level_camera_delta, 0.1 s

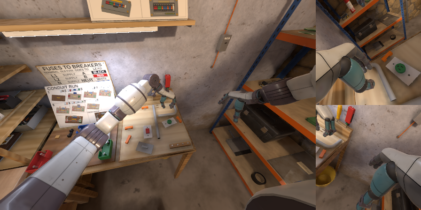R 416 462 420, 0 100 0, -14 0 99, 119, tips 21 -14 152, 30 130 154, 6 130 155. L 74 575 566, -1 100 -1, -99 -1 -17, 32, tips 22 -32 153, 34 -84 155, 9 -84 155. Base. Head -8 45. Camera 1526, 0 71 71, 100 0 0

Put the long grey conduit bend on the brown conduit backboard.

R500500500500500500500 L551505526501500500501t500500500i500500500 B500500500
